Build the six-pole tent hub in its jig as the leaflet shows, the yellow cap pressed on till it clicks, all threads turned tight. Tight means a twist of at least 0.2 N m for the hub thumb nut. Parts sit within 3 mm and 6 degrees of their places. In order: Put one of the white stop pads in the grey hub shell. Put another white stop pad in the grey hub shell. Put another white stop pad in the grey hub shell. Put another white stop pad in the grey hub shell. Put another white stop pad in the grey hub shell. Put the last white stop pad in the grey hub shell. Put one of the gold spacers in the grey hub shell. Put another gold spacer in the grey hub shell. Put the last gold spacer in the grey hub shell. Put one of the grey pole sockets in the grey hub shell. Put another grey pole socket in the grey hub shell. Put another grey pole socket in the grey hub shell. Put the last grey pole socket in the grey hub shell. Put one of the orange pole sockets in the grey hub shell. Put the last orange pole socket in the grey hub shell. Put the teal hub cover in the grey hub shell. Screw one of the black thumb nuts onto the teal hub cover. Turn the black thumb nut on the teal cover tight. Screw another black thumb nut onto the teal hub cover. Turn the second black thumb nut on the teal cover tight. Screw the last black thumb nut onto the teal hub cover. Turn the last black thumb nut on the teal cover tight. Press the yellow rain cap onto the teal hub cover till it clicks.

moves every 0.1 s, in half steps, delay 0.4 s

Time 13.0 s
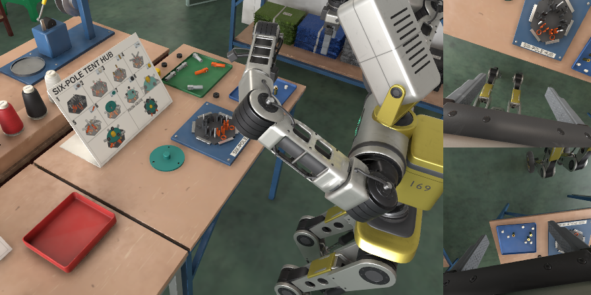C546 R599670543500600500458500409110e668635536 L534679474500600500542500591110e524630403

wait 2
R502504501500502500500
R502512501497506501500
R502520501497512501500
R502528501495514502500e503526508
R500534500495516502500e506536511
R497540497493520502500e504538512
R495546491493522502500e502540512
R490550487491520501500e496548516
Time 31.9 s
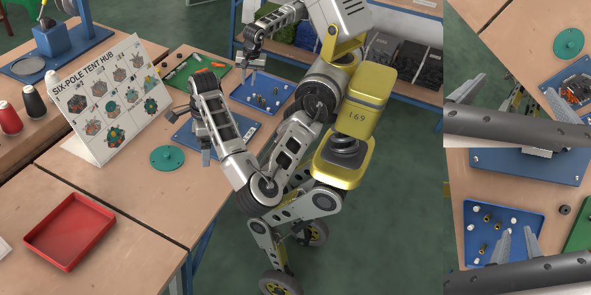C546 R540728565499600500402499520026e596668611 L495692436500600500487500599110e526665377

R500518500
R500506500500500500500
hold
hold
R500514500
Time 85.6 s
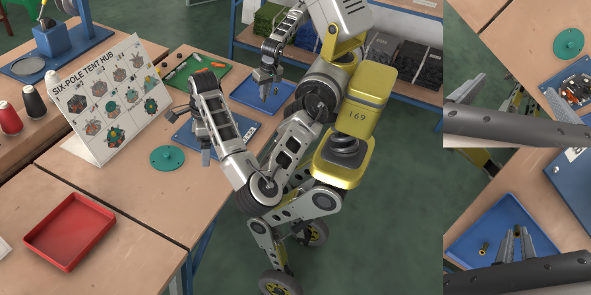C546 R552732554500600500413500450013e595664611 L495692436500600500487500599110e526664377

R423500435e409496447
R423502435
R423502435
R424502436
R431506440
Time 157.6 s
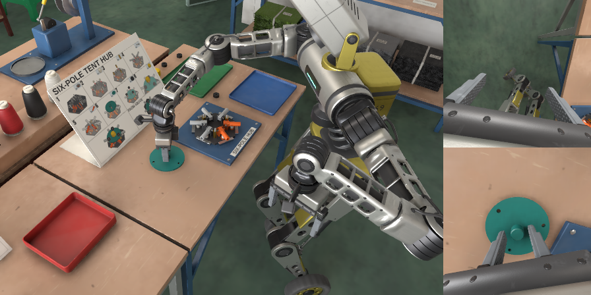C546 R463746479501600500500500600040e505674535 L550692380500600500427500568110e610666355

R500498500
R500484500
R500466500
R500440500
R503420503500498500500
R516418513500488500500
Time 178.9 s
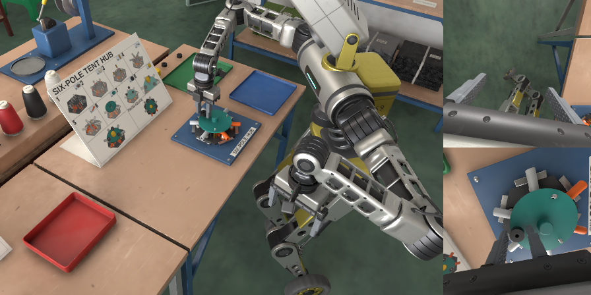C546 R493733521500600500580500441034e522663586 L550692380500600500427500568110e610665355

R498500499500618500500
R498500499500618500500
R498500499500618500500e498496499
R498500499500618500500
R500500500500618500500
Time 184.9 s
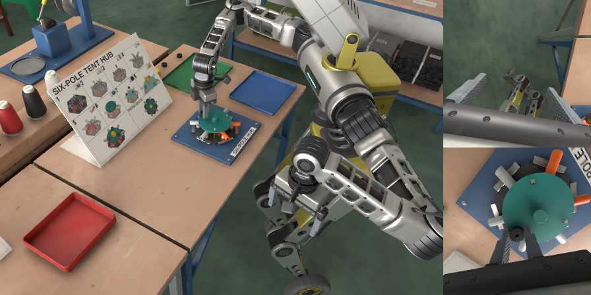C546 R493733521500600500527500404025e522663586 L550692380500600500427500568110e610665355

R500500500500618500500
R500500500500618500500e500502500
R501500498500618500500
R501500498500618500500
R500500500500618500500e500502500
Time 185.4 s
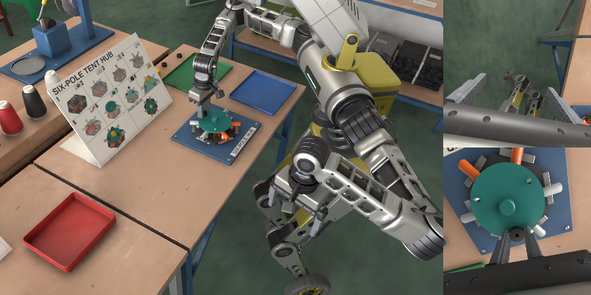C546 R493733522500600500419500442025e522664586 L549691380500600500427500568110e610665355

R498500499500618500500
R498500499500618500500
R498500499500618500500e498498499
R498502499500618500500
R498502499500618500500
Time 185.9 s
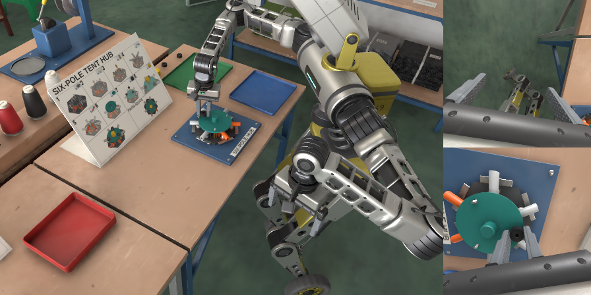C546 R493733522500600500407500537025e522665586 L550691380500600500427500568110e610665355

R498502499500618500500
R498502499500618500500
R497502501499618502500e503500503
R497502501499620502500
R497502501500620500500
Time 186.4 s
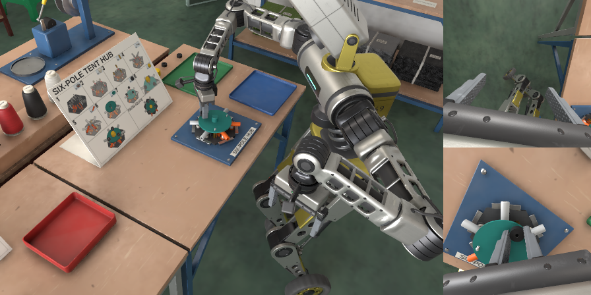C546 R493733521500600500492500600025e522666586 L550691380500600500427500568110e610666355

R497502501500618500500
R497502501500618500500e501500503
R499502502500602500510
R499502502500520500509
R499500502500430500500
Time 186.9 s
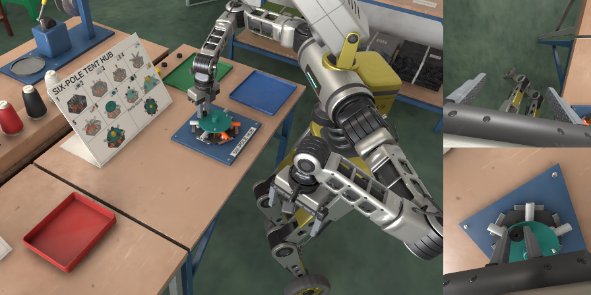C546 R493733521500600500586500551025e522667586 L550692380500600500427500568110e611665355

R500500500500390500500
R500500500500382500500
R500500500500382500500e498490499
R500500500500382500500
R501498498500382500500
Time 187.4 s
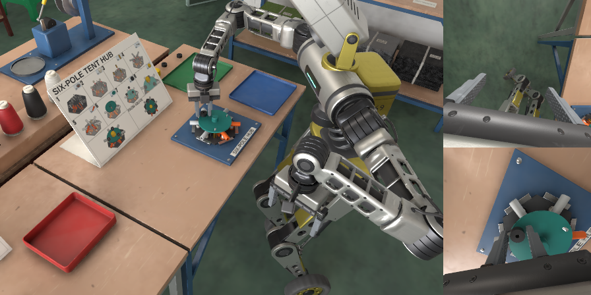C546 R493734522500600500593500536034e522667586 L549692380500600500427500568110e610665355

R501500498500382500500
R500500500500382500500
R500500500500382500500e501492503
R500500500500382500500
R500500500500382500500
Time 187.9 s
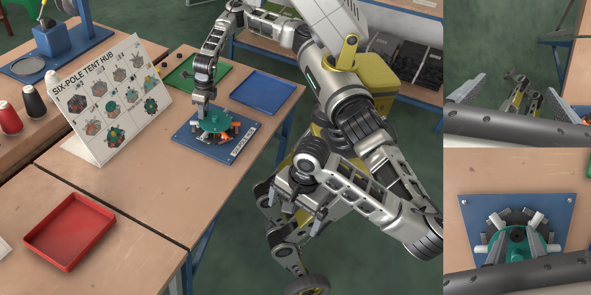C546 R493734521500600500509500600034e522666586 L549691380500600500427500568110e610666355

R500500500500382500500
R500500500498382499500e501494503
R500500500498382499500
R499500502500382500500
R500500500500382500500
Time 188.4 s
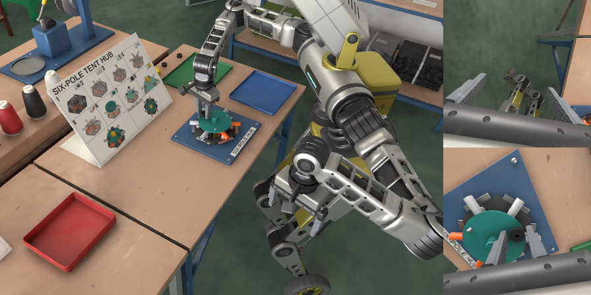C546 R493734521500600500415500552034e522665586 L550692380500600500427500568110e611665355

R500500500500382500500e498492499
R500500500500382500500
R500498500500382500500
R500500500500382500500
R500500500500382500500
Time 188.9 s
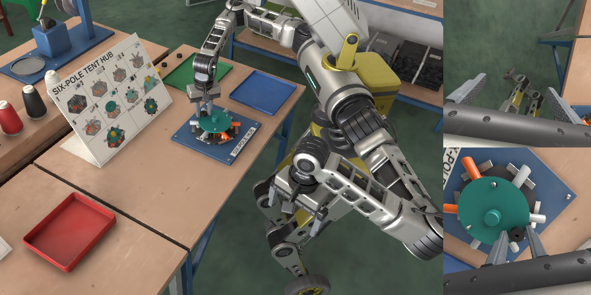C546 R493734521500600500416500446034e522664586 L550692380500600500427500568110e610665355

R500500500500382500500e498494499
R500500500500382500500
R500500500500382500500
R500500500500390500500
R500500500500432500500
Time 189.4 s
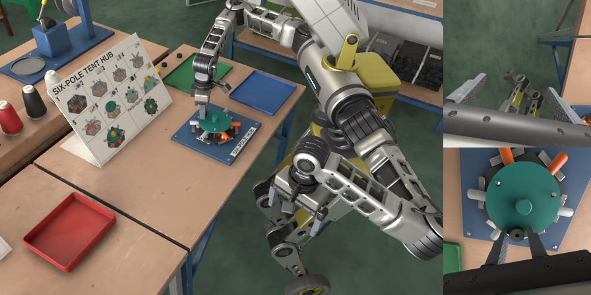C546 R493733521500600500511500401034e522663586 L549691380500600500427500568110e610665355

Re498494499
hold
R498500499500500500500
hold
hold
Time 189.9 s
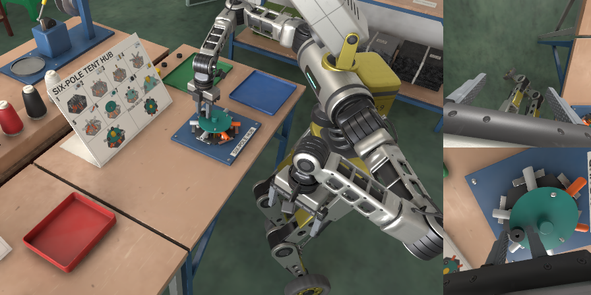C546 R493734522500600500583500444034e522663586 L550692380500600500427500568110e610665355

R502500501500548500466
R500500500500596500500
R500500500500614500500
R500500500500616500500e498500499
R500500500500614500500
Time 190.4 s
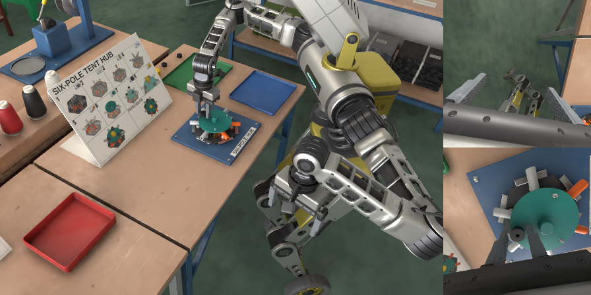C546 R493734521500600500574500433034e522663586 L550692380500600500427500568110e610665355

R500500500500614500500
R498500499500616500500
R498500499500616500500e498496499
R500500500500614500500
R500500500500614500500
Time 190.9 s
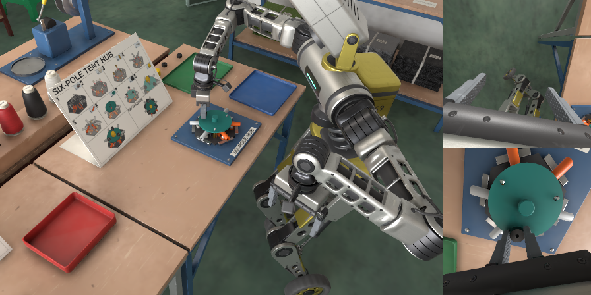C546 R493734521500600500476500403024e522664586 L549692380500600500427500568110e610666355

R500500500500616500500
R500500500500616500500
R500500500500614500500
R500500500500614500500e500500500
R500500500500614500500
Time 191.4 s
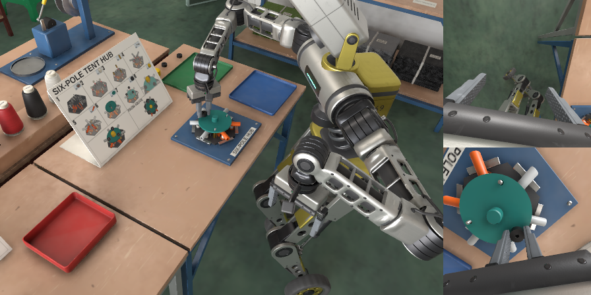C546 R493734521500600500403500476024e522664586 L549692380500600500427500568110e610665355

R500500500500616500500
R500500500500616500500e501500503
R500500500500614500500
R500500500500614500500
R498500499500616500500
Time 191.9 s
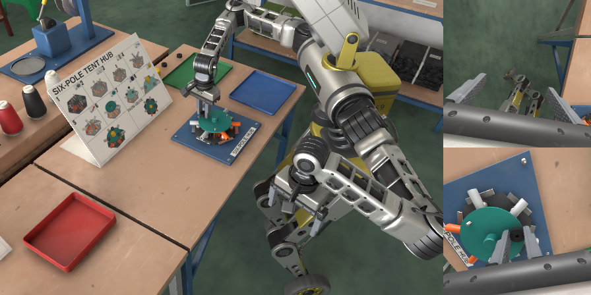C546 R493734521500600500433500575024e522665586 L550692380500600500427500568110e610665355

R498500499500618500500e498498499
R501500498500618500500
R501500498500616500500
R501500498500608500500
R499500497500570500500
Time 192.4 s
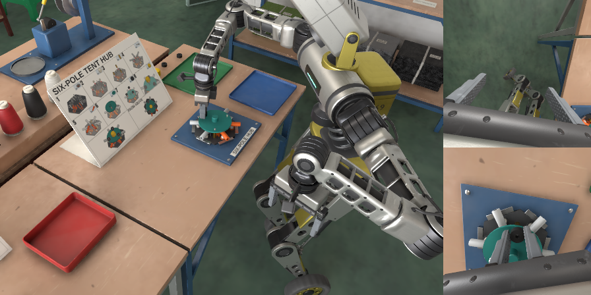C546 R493734522500600500534500594026e522666586 L550692380500600500427500568110e610666355

hold
R499500497499504502500
hold
hold
R499500497498532499500
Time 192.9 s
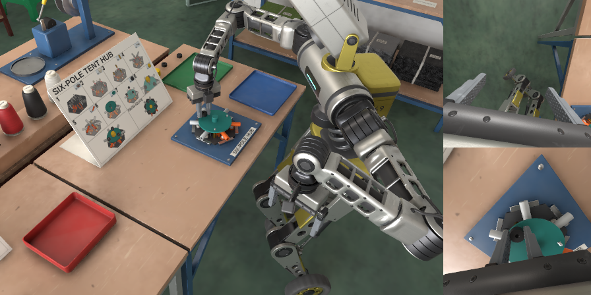C546 R493734522500600501588499547025e522667586 L550691380500600500427500568110e610666355

R499500497498558499500
R498500499499544502500
hold
hold
hold
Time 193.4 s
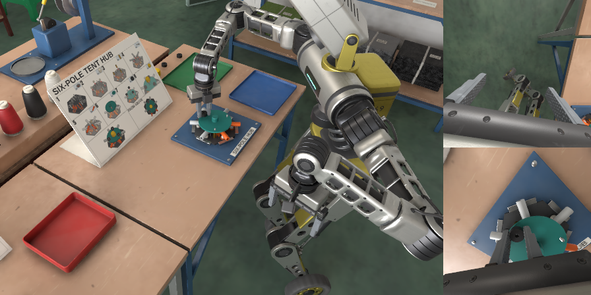C546 R493734521501600500596499527025e522667586 L550692380500600500427500568110e610666355

R498500499500516500500
R498500499500530500500
R498500499500524500500
hold
hold
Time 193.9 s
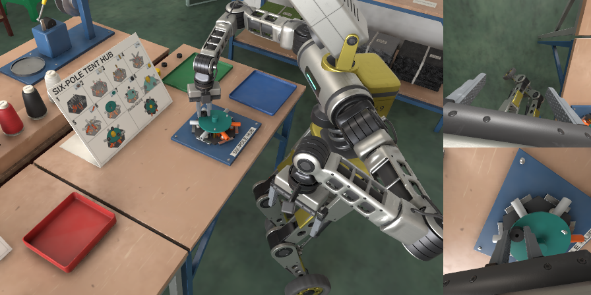C546 R493734522500600500599500517025e522668586 L550692380500600500427500568110e610666355

R498500499500518500500e498490499
R498500499500532500500
R498500499499524502500
hold
R498500499500504500500
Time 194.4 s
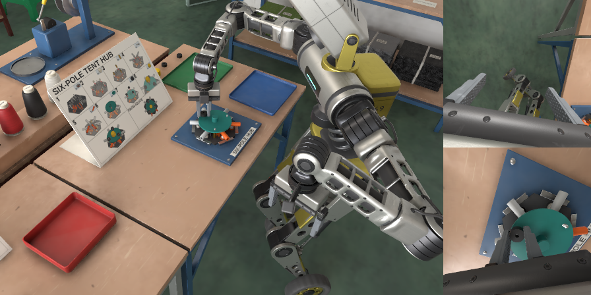C546 R493734522500600500600500502025e522667586 L550692380500600500427500568110e610666355

hold
R498500499500502500512
hold
hold
hold
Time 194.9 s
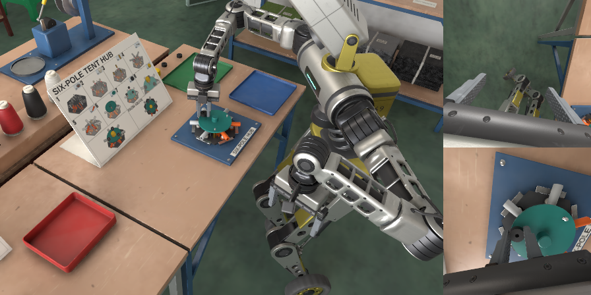C546 R493734521500600500600500491024e522667586 L550691380500600500427500568110e610666355

R502496501
R502482501
R498466506500498500504
R492456531502490501500
R486458561506480500500
R481474581509472499500
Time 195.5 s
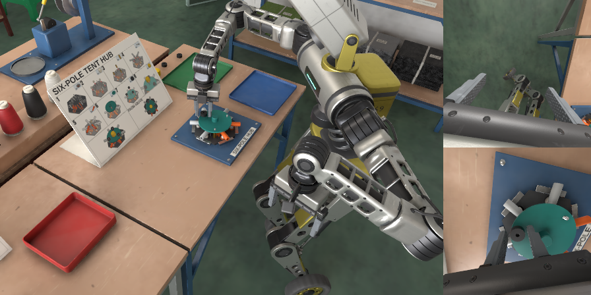C546 R493733521500600500600500490036e522666586 L549692380500600500427500568110e610666355

R477492590509470499500
R476498594510470502500
R478500594510468502500
R478500594510468502500
R476500594510468502500e539494526
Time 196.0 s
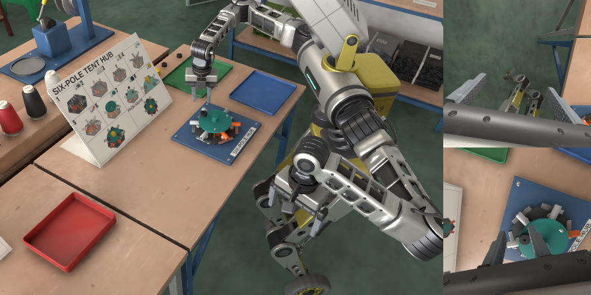C546 R489724538499600505600500510040e530663594 L549692380500600500427500568110e610666355

R476500594509468504500e538494524
R476500594509468504500e539498522
R476500594509468506500e536502518
R474498593509468506500e535500516
R476500594509470506500
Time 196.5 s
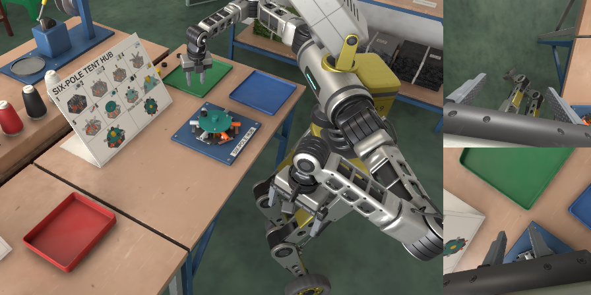C546 R483724561495599512593500536040e541662602 L549691380500600500427500568110e610665355

R476500594510470506500
R475500591508468507500
R473498590508468507500
R475498591508468507500
R475500591505468509500
